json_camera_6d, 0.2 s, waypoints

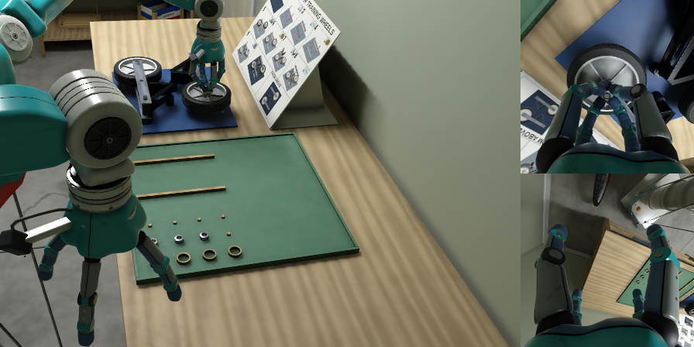R -167 120 647, -9 79 61, 12 -60 79, 126, tips 0 -73 123, 72 0 123, 0 72 123, -72 0 123. L -136 -229 1491, -9 79 61, -89 21 -40, 12, tips 0 13 122, 13 0 122, 0 -12 122, -11 0 122. Base. Camera 1677, 9 -79 -61
{"right": {"position": [-0.167, 0.120, 0.647], "rotation": [-0.988, -0.147, 0.044, 0.124, -0.597, 0.793], "gripper": 0.126, "thumb": [0.000, -0.073, 0.123], "index": [0.072, 0.000, 0.123], "middle": [0.000, 0.072, 0.123], "ring": [-0.072, 0.000, 0.123]}, "left": {"position": [-0.136, -0.229, 1.491], "rotation": [0.447, 0.578, -0.683, -0.890, 0.211, -0.403], "gripper": 0.012, "thumb": [0.000, 0.013, 0.122], "index": [0.013, 0.000, 0.122], "middle": [0.000, -0.012, 0.122], "ring": [-0.011, 0.000, 0.122]}, "base": [0.000, 0.000, 0.000]}

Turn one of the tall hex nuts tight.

{"right": {"position": [-0.166, 0.120, 0.647], "rotation": [-0.988, -0.147, 0.043, 0.124, -0.597, 0.793], "gripper": 0.126, "thumb": [0.000, -0.073, 0.123], "index": [0.072, 0.000, 0.123], "middle": [0.000, 0.072, 0.123], "ring": [-0.072, 0.000, 0.123]}, "left": {"position": [-0.135, -0.230, 1.491], "rotation": [0.326, 0.602, -0.729, -0.941, 0.134, -0.311], "gripper": 0.000, "thumb": [0.000, 0.006, 0.119], "index": [0.004, 0.000, 0.118], "middle": [0.000, -0.002, 0.117], "ring": [-0.002, 0.000, 0.118]}, "base": [0.000, 0.000, 0.000]}
